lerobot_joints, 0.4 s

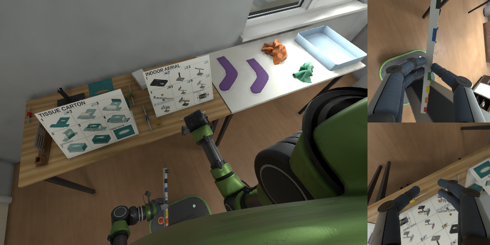R joints -5 -10 114 -24 -96 -68, 461 -201 907, 36 26 -90, 20 92 35, 35, tips 0 -27 145, 12 26 147, -12 26 147. L joints 2 -28 84 70 -87 32, 205 41 742, 16 -57 -81, -40 -78 47, 8, tips 0 12 144, 12 -13 146, -12 -13 146. Torso joints 719. Base. Camera 93 -25 1709, 47 -18 -86, -36 -93 0
{"right_j1.pos": -4.9, "right_j2.pos": -9.7, "right_j3.pos": 113.7, "right_j4.pos": -23.8, "right_j5.pos": -96.3, "right_j6.pos": -68.5, "right_grip.pos": 28, "right_thumb_x.pos": 0.0, "right_thumb_y.pos": -26.6, "right_thumb_z.pos": 145.5, "right_index_x.pos": 11.5, "right_index_y.pos": 25.9, "right_index_z.pos": 146.8, "right_middle_x.pos": -11.5, "right_middle_y.pos": 25.9, "right_middle_z.pos": 146.8, "left_j1.pos": 1.5, "left_j2.pos": -28.3, "left_j3.pos": 83.8, "left_j4.pos": 69.7, "left_j5.pos": -87.3, "left_j6.pos": 32.5, "left_grip.pos": 6, "left_thumb_x.pos": 0.0, "left_thumb_y.pos": 12.0, "left_thumb_z.pos": 144.2, "left_index_x.pos": 11.5, "left_index_y.pos": -13.0, "left_index_z.pos": 146.2, "left_middle_x.pos": -11.5, "left_middle_y.pos": -13.2, "left_middle_z.pos": 146.0, "t1.pos": 719.2, "forward.pos": 0.0, "left.pos": 0.0, "turn_left.pos": 0.0}

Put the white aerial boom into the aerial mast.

{"right_j1.pos": -13.1, "right_j2.pos": -3.0, "right_j3.pos": 112.5, "right_j4.pos": -22.6, "right_j5.pos": -98.1, "right_j6.pos": -81.7, "right_grip.pos": 28, "right_thumb_x.pos": 0.0, "right_thumb_y.pos": -26.8, "right_thumb_z.pos": 145.5, "right_index_x.pos": 11.5, "right_index_y.pos": 26.2, "right_index_z.pos": 146.8, "right_middle_x.pos": -11.5, "right_middle_y.pos": 26.2, "right_middle_z.pos": 146.8, "left_j1.pos": 5.0, "left_j2.pos": -26.6, "left_j3.pos": 82.4, "left_j4.pos": 87.5, "left_j5.pos": -85.5, "left_j6.pos": 35.5, "left_grip.pos": 0, "left_thumb_x.pos": 0.0, "left_thumb_y.pos": -5.9, "left_thumb_z.pos": 135.3, "left_index_x.pos": 11.5, "left_index_y.pos": 3.1, "left_index_z.pos": 139.0, "left_middle_x.pos": -11.5, "left_middle_y.pos": 2.1, "left_middle_z.pos": 139.6, "t1.pos": 719.3, "forward.pos": -0.1, "left.pos": 0.0, "turn_left.pos": 0.0}
